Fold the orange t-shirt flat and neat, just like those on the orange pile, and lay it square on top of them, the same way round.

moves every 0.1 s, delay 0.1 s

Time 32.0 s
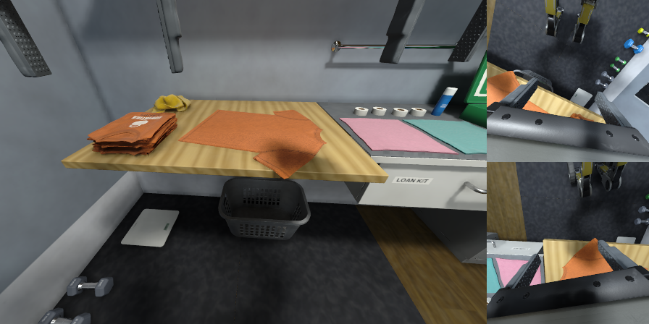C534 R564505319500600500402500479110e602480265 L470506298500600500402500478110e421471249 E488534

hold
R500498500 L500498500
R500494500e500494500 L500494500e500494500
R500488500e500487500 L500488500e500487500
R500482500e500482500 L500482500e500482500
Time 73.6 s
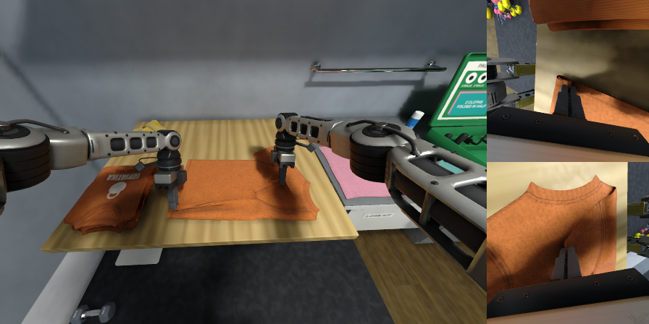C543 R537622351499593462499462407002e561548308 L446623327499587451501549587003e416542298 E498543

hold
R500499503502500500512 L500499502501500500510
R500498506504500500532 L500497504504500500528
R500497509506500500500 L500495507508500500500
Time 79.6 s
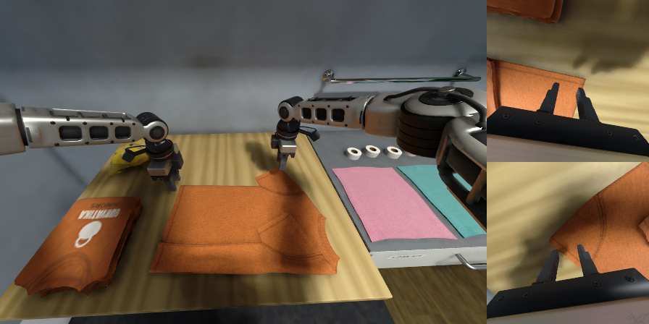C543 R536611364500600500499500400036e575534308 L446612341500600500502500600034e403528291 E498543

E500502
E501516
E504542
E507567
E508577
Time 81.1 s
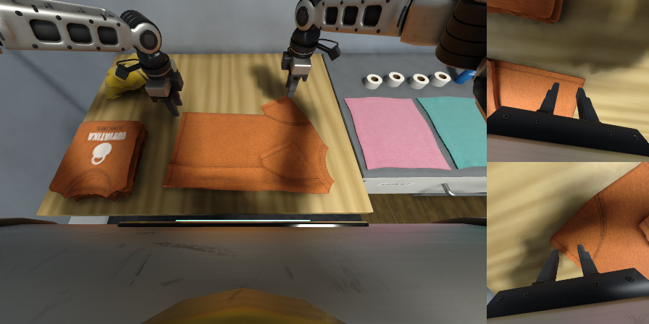C564 R542605368500600500495500400036e577527310 L450606349500600500505500600034e405522300 E500564

R501513506 L503513505
R502514507 L503513505
R502515507 L503513506
R502514506 L503514506
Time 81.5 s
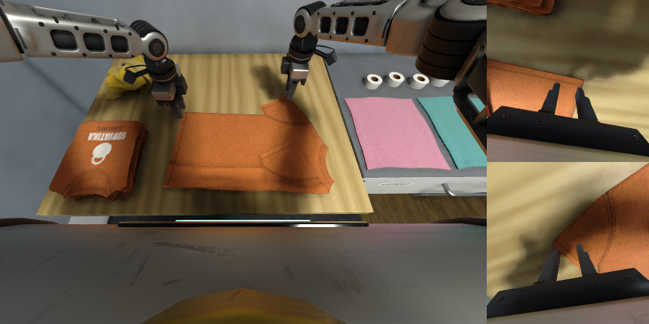C564 R542611371500600500495500400033e574532310 L452611351500600500506500600031e408525302 E500564

R502513506 L502513505
R502512505 L502511504
R500509503 L501508503
R500507501 L501507501
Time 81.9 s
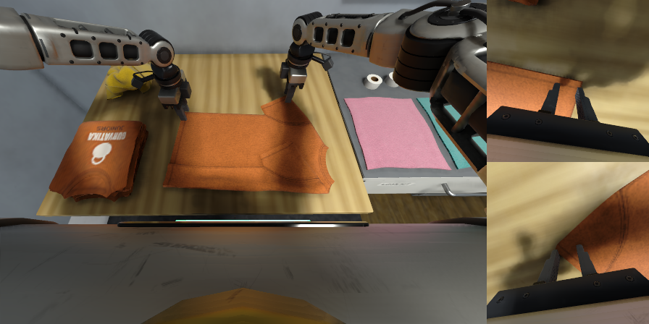C564 R543617373500600499495499400033e570537311 L453617353500600500506500600031e411529304 E500564

R500506500 L500507500
R500506500 L500507500
R500506500 L500506500
R500506500 L500505500500500500497
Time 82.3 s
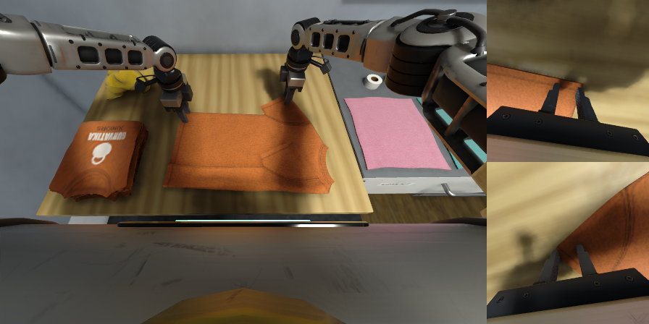C564 R543620373500600500495500400033e568539310 L453620353500600500505500600031e412531304 E500564

R500504500500500500497 L500504500500500500509
hold
hold
hold
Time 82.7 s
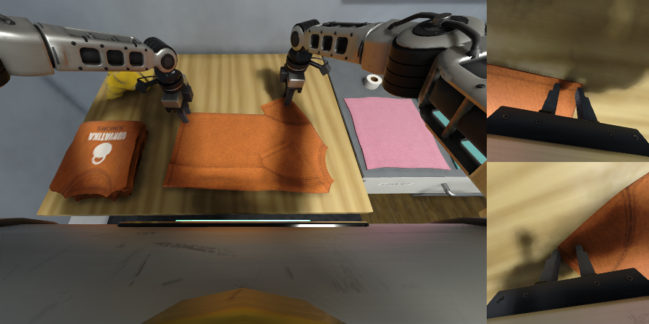C564 R543620374500600500495500400031e568540311 L453620354500600500505500600030e412531304 E500564

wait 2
R500503499500501500496 L500504499500500500494
R500503498500501500490 L500504498500500500490
R500503498500500500496 L499504497500500500490
R500503498500500500497 L499504498500500500497
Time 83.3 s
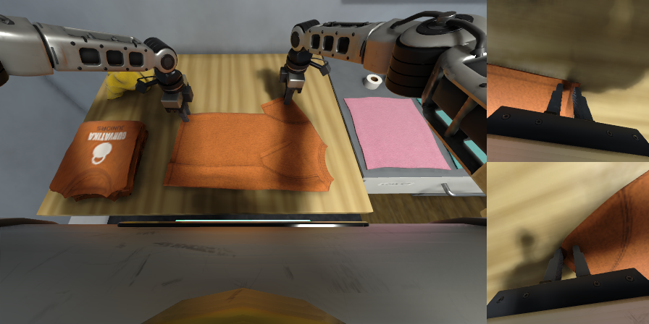C564 R543620373500600500494500400021e568539311 L453620353500600500506500600020e412531304 E500564

R500503497 L499504497
R500503497499500500494 L499504497499500500496
R500503497 L499504497
R500503497499500500497 L499504497500500500496
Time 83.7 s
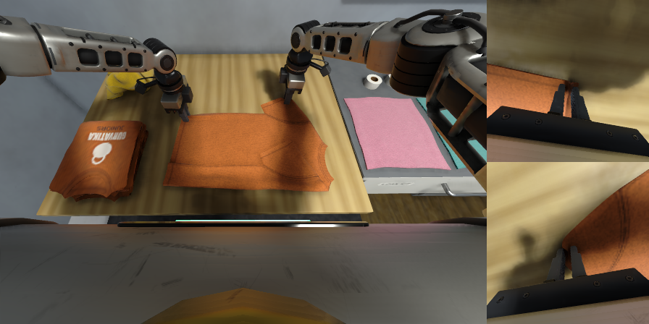C564 R543620372499600500494500400012e570539311 L453620352500600500506500600013e411531304 E500564

R500503496 L499504496
R500503497500500499497 L499504497499500500497
R501503497 L499504496
R501503497499500500503 L499504496499500500503
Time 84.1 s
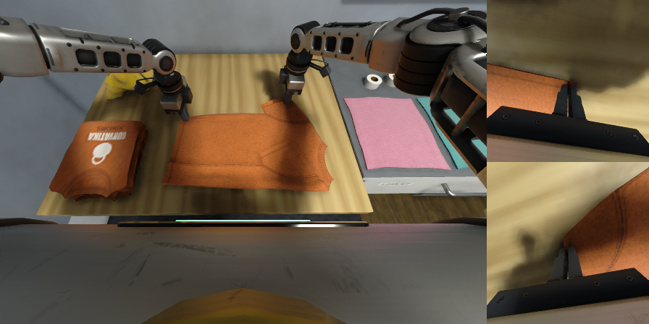C564 R543620371500600501494501400005e571538310 L453620352500600500506500600005e411531304 E500564

Le500498500
L500504498500500500497
R500503499500500500497
hold
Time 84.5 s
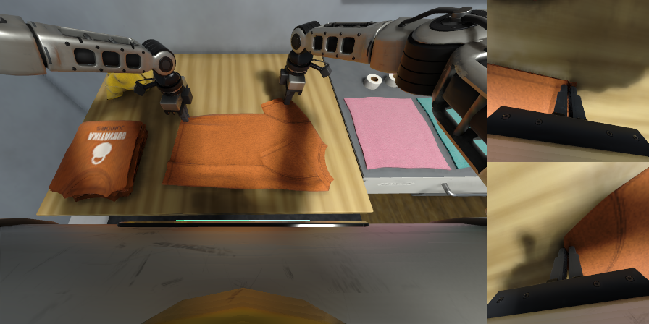C564 R543620371500600500494500400004e572538310 L453620351500600501506499600004e411530304 E500564

hold
R500503498 L499504498
hold
L499503498
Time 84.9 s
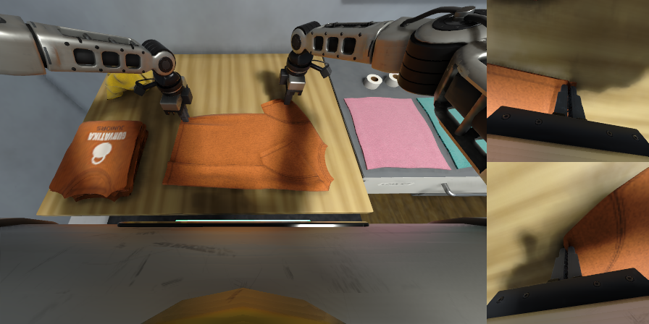C564 R543620371499600501494501400003e572538310 L453620351500600501506499600004e410530303 E500564

R501499499 L499500498
R501494498 L500496497
R500490497e505489501 L500493497
R500488496 L500492497
